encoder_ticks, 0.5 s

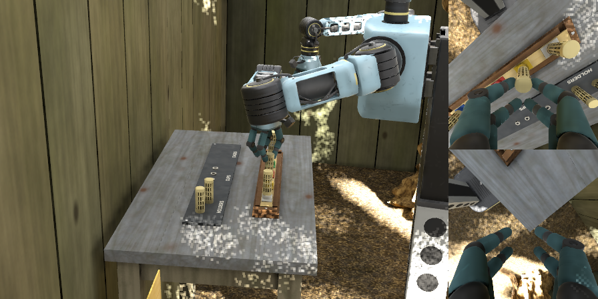R joints 92 98 -96 129 -93 87 -119, 339 -382 179, 0 0 -100, 86 -50 0, 34, tips 18 -25 131, 19 25 131, -19 25 131, -19 -26 131. L joints 75 39 -90 121 -106 88 148, 365 87 117, 1 0 -100, 41 91 0, 19, tips 18 18 130, 19 -18 131, -19 -10 128, -19 9 128. Torso joints 790. Base. Camera -30 1675 734, 29 -89 -35, -95 -31 1
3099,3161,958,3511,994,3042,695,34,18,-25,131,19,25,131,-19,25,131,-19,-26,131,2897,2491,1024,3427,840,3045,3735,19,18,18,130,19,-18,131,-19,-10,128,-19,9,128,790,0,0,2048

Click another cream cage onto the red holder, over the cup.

3099,3161,958,3511,994,3042,695,35,18,-25,131,19,25,131,-19,25,131,-19,-25,131,2881,2491,1011,3420,819,3029,3732,5,18,12,128,19,-9,128,-19,-10,128,-19,9,128,790,0,0,2048
